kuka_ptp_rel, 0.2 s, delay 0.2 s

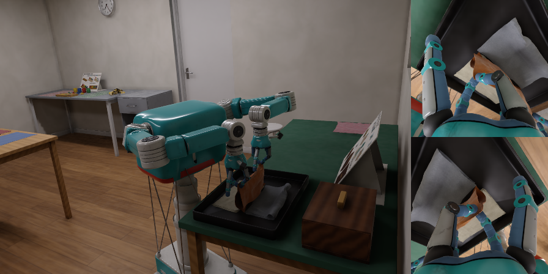R joints 92 44 -68 99 -87 93 60, 468 -113 114, 4 0 -100, -97 -24 -4, 0, tips 0 -14 120, 75 0 122, 0 -1 118, -76 0 122. L joints 96 46 -71 109 -82 91 98, 416 103 119, 2 1 -100, 97 25 2, 0, tips 0 -1 118, 83 0 119, 0 -8 121, -76 0 122. Torso joints 320. Base. Camera 1183 -893 635, -71 64 -29, 68 73 -8

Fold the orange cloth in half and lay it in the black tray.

R: PTP_REL {A1 -0.25, A2 0.42, A3 0.09, A4 0.94, A5 -0.22, A6 -0.34, A7 0.44}
L: PTP_REL {A1 -0.01, A2 -0.06, A3 0.03, A4 0.53, A5 0.02, A6 -0.06, A7 0.59}
L: SET_thumb({thumb_x 0.0, thumb_y 0.3, thumb_z 0.9})
